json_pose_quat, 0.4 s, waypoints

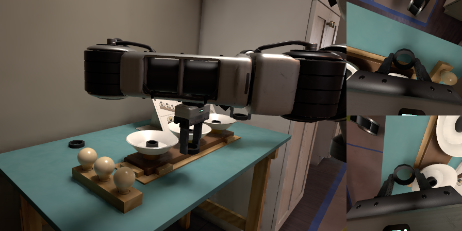R 470 -161 139, 0 0 -100, 75 66 0, 54. L 369 160 107, 0 0 -100, -34 94 0, 54. Base. Camera -144 591 367, 79 -56 -25, -57 -82 6
{"right": {"position": [0.470, -0.161, 0.139], "rotation": [0.002, -0.411, -0.912, -0.001], "gripper": 0.054}, "left": {"position": [0.369, 0.160, 0.107], "rotation": [0.002, -0.173, 0.985, 0.001], "gripper": 0.054}, "base": [0.000, 0.000, 0.000]}

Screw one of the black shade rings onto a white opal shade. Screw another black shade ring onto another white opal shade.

{"right": {"position": [0.565, -0.165, 0.146], "rotation": [0.001, -0.089, -0.996, 0.000], "gripper": 0.046}, "left": {"position": [0.417, 0.175, 0.130], "rotation": [0.001, -0.488, 0.873, 0.002], "gripper": 0.046}}
